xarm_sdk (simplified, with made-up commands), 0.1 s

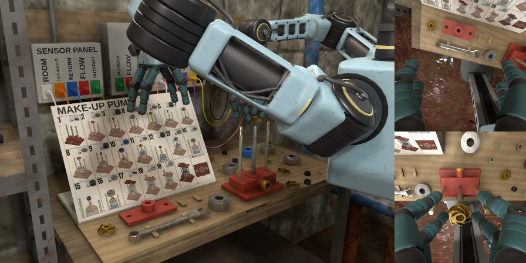R 403 -65 237, 1 0 -100, -24 -97 0, 49, tips 19 -33 131, 19 32 131, -19 26 134, -19 -26 133. L 454 233 308, 0 0 -100, 0 -100 0, 112, tips 19 66 131, 19 -66 131, -19 -66 131, -19 66 131. Base. Camera -110 757 464, 63 -73 -28, -76 -65 0
right.set_servo_cartesian([403.4, -64.9, 236.7, -179.8, -0.5, -13.7])
right.set_gripper_position(371)
right.move_thumb(18.6, -32.7, 130.7)
right.move_index(18.6, 32.3, 131.0)
right.move_middle(-18.6, 25.9, 133.5)
right.move_ring(-18.6, -26.0, 133.2)
left.set_servo_cartesian([453.9, 233.1, 307.5, 179.9, 0.2, 0.0])
left.set_gripper_position(850)
left.move_thumb(18.6, 66.1, 131.0)
left.move_index(18.6, -66.1, 131.0)
left.move_middle(-18.6, -66.1, 131.0)
left.move_ring(-18.6, 66.1, 131.0)
base.move(0.0, 0.0, 0.0)

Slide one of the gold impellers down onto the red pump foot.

right.set_servo_cartesian([400.5, -63.4, 235.7, -179.7, -0.2, -13.6])
right.set_gripper_position(372)
right.move_thumb(18.6, -32.9, 130.8)
right.move_index(18.6, 32.6, 131.1)
right.move_middle(-18.6, 11.4, 130.1)
right.move_ring(-18.6, -11.5, 129.9)
left.set_servo_cartesian([454.3, 233.1, 307.3, 180.0, 0.1, 0.0])
base.move(-0.1, 0.0, 0.0)
